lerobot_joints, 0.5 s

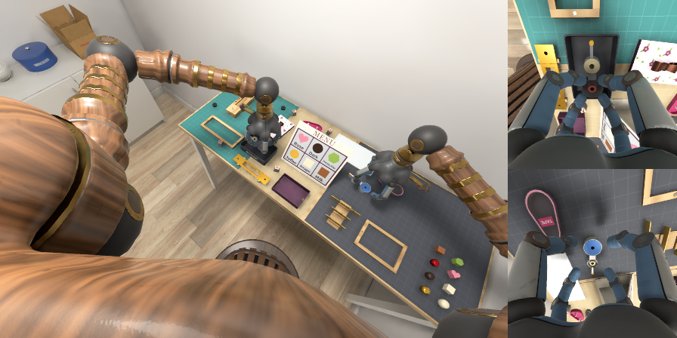R joints 72 61 -97 118 61 -97 -56, 555 -327 68, 0 0 -100, -20 98 0, 81, tips 0 -50 179, 50 0 179, 0 50 179, -50 0 179. L joints 43 84 -109 113 76 -75 -84, 591 146 80, 0 0 -100, 92 40 0, 40, tips 0 29 179, 29 0 179, 0 -30 179, -30 0 179. Torso joints 416. Camera 98 20 790, 44 15 -88, 32 -95 0
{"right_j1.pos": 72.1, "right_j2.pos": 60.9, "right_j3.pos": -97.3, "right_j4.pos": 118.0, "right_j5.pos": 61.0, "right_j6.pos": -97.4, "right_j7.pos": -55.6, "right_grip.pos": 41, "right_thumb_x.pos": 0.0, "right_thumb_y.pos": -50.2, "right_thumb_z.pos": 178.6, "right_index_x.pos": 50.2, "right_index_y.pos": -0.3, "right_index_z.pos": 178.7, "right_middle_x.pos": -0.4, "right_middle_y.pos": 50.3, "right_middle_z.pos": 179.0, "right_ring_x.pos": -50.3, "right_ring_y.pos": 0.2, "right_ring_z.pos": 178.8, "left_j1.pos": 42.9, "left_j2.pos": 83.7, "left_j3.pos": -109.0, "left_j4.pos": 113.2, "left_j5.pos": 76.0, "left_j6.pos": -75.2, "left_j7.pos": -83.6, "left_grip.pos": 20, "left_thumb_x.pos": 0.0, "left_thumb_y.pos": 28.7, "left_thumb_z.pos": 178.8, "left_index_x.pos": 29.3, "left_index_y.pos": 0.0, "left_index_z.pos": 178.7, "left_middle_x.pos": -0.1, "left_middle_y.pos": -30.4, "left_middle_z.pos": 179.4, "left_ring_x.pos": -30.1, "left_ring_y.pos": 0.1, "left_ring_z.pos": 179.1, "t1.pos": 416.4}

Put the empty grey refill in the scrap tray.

{"right_j1.pos": 72.1, "right_j2.pos": 60.9, "right_j3.pos": -97.3, "right_j4.pos": 118.0, "right_j5.pos": 61.0, "right_j6.pos": -97.4, "right_j7.pos": -55.6, "right_grip.pos": 41, "right_thumb_x.pos": 0.0, "right_thumb_y.pos": -50.3, "right_thumb_z.pos": 178.6, "right_index_x.pos": 50.1, "right_index_y.pos": -0.3, "right_index_z.pos": 178.7, "right_middle_x.pos": -0.2, "right_middle_y.pos": 50.5, "right_middle_z.pos": 179.3, "right_ring_x.pos": -50.1, "right_ring_y.pos": 0.2, "right_ring_z.pos": 178.8, "left_j1.pos": 42.7, "left_j2.pos": 82.1, "left_j3.pos": -110.5, "left_j4.pos": 111.9, "left_j5.pos": 74.3, "left_j6.pos": -74.3, "left_j7.pos": -84.5, "left_grip.pos": 12, "left_thumb_x.pos": 0.0, "left_thumb_y.pos": 26.1, "left_thumb_z.pos": 177.9, "left_index_x.pos": 26.8, "left_index_y.pos": -0.3, "left_index_z.pos": 177.9, "left_middle_x.pos": -0.7, "left_middle_y.pos": -26.2, "left_middle_z.pos": 178.0, "left_ring_x.pos": -26.5, "left_ring_y.pos": 0.6, "left_ring_z.pos": 177.4, "t1.pos": 416.4}
